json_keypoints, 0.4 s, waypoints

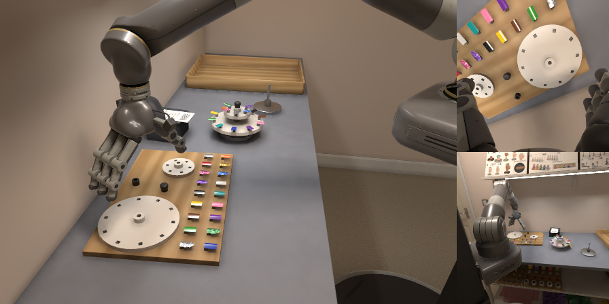R 516 551 136, 0 -1 -100, -15 99 -1, 152, tips 0 -113 162, 30 110 165, 0 110 165, -30 110 165. Base. Camera -113 880 580, 63 -59 -50, -67 -74 2
{"arm": {"points": [516.1, 552.0, 256.0, 528.6, 465.7, 136.7, 502.7, 636.0, 135.3], "thumb": [0.0, -112.6, 162.3], "index": [30.3, 110.4, 164.7], "middle": [0.0, 110.4, 164.7], "ring": [-30.3, 110.4, 164.7]}, "base": [0.0, 0.0, 0.000]}

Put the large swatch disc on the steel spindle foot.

{"arm": {"points": [501.0, 597.2, 200.6, 515.5, 512.5, 80.4, 486.0, 682.3, 80.7], "thumb": [0.0, -112.5, 162.4], "index": [30.3, 110.3, 164.8], "middle": [0.0, 110.3, 164.8], "ring": [-30.3, 110.3, 164.8]}, "base": [0.0, 0.0, -0.001]}
